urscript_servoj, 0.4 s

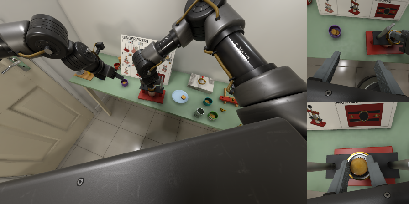R joints 104 0 -127 104 -67 -23 30, 569 -102 137, 51 -15 -85, -29 -96 0, 32. L joints 100 30 -94 115 -65 -14 -46, 557 94 257, 40 -34 -85, -64 -77 0, 66. Torso joints 768. Base. Camera 117 -14 649, 51 -11 -85, -21 -98 0
servoj([1.8191, 0.0086, -2.2102, 1.8178, -1.1703, -0.4000, 0.5256]) # right
rq_move(180) # right
servoj([1.7453, 0.5222, -1.6358, 2.0123, -1.1323, -0.2497, -0.8031]) # left
rq_move(103) # left
set_torso([0.768])
set_base([0.000, 0.000, 0.0000])

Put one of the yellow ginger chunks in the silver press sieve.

servoj([1.7948, 0.0048, -2.2208, 1.8017, -1.1618, -0.4202, 0.5200]) # right
rq_move(207) # right
servoj([1.7459, 0.5236, -1.6355, 2.0152, -1.1326, -0.2503, -0.8016]) # left
